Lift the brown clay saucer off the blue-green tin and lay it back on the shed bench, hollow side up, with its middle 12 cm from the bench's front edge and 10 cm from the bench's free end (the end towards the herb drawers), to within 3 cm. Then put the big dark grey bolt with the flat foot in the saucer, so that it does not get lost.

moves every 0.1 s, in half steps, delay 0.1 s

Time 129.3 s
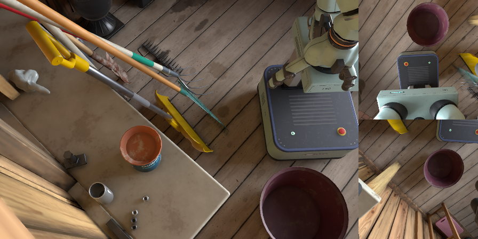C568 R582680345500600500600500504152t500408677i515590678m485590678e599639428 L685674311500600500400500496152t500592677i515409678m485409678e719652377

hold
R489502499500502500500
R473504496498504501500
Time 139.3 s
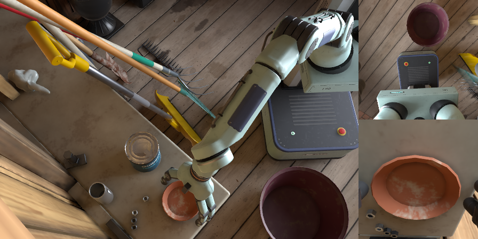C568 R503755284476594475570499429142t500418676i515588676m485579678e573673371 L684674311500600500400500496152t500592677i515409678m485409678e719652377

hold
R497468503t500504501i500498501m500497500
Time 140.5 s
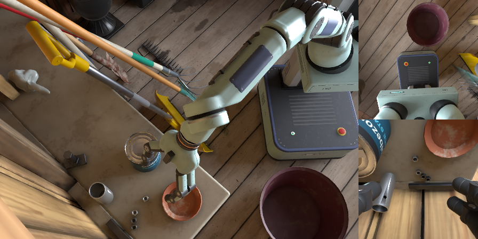C568 R485720294459585469563502422094t500438677i515555678m485552678e574664381 L684674311500600500400500496152t500592677i515409678m485409678e719652377

R408500552484512522500t500509500i500488500m500488500
R407500551484512522500t500509500i500488500m500488500
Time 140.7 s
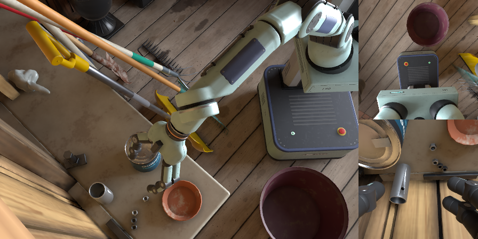C568 R475720299451580466559502420081t500443677i515548678m485545678e573663384 L685674311500600500400500496152t500592677i515409678m485409678e719652377

R406502549486512521500t500509500i500488500m500488500
R405504551486512521500t500510500i500489500m500495500
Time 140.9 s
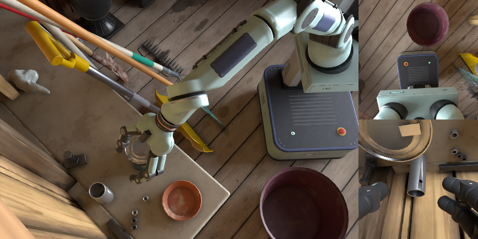C568 R467720303445576464557502418072t500447677i515543678m485540678e571663387 L684674311500600500400500496152t500592677i515409678m485409678e719652377

R405508551486512521500t500511500i500495500m500495500
R407514551487510519500t500511500i500496500m500498500
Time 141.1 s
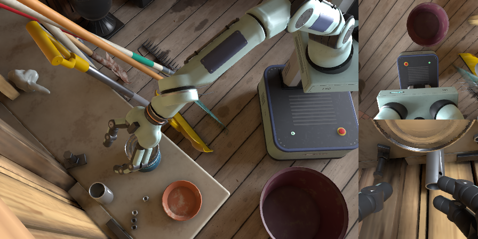C568 R454720310437568463552502414057t500454677i515534678m485532678e569664389 L685674311500600500400500496152t500592677i515409678m485409678e719652377

R410522547490508516500t500511500
R421530542493506511500t500502499i500496499m500497499
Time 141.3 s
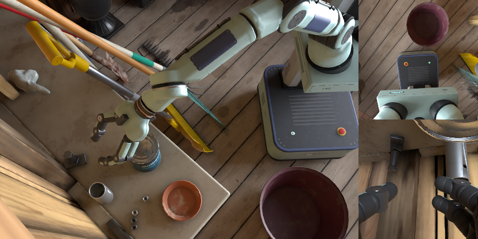C568 R444721315431562463548501412048t500461677i515532678m485531678e565667390 L685674311500600500400500496152t500592677i515409678m485409678e719652377

R437534533494504508500t500501500i500499500m500499500
R457530522t500503500
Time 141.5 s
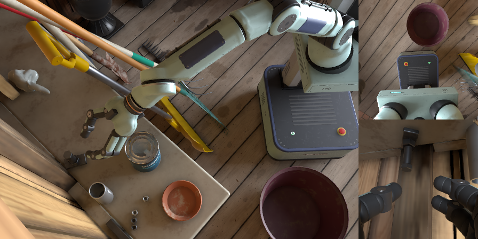C568 R435723320428558463546501411042t500466677i515530678m485530678e561671391 L684674311500600500400500496152t500592677i515409678m485409678e719652377

R475524512t500506499i500498500m500498500
R489514506t500501500i500501500m500501500
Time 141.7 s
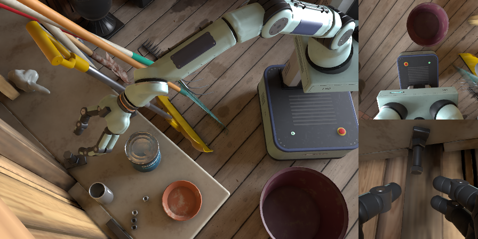C568 R431726322426556463545500411042t500465677i515529678m485529678e558674392 L684674311500600500400500496152t500592677i515409678m485409678e719652377

Rt500501500i500499500m500500499
Ri500501500m500501500
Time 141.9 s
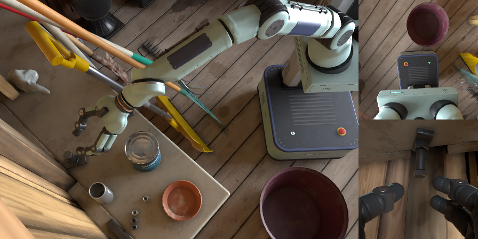C568 R428729323426556463545500411038t500469676i515529678m485529678e556676392 L684674311500600500400500496152t500592677i515409678m485409678e719652377

hold
R499502498
R492512494
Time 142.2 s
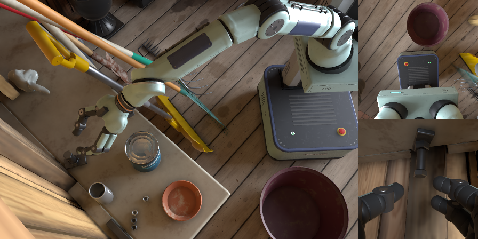C568 R428729323426556462545500411038t500469676i515529678m485529678e556676392 L685674311500600500400500496152t500592677i515409678m485409678e719652377

R484524488
R472540484500502500500
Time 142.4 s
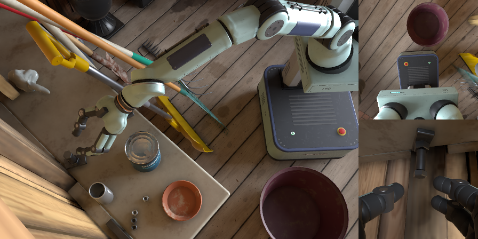C568 R428729323426556462545500411038t500469676i515530678m485530678e556677391 L685674311500600500400500496152t500592677i515409678m485409678e719652377

R464548480
R465550482
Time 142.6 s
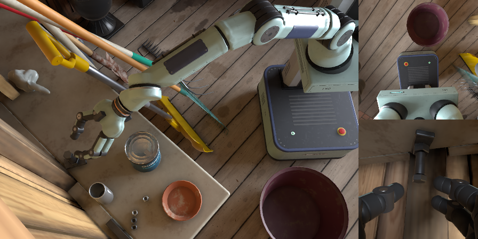C568 R425733321426556463545500411038t500469676i515530678m485530678e553681389 L684674311500600500400500496152t500592677i515409678m485409678e719652377

R470542484
R480528490
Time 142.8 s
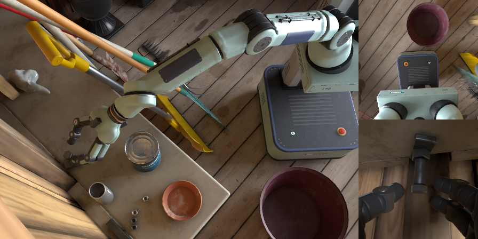C568 R421739319426556463545500411038t500469676i515530678m485530678e550689387 L684674311500600500400500496152t500592677i515409678m485409678e719652377

R487518494
R492508496
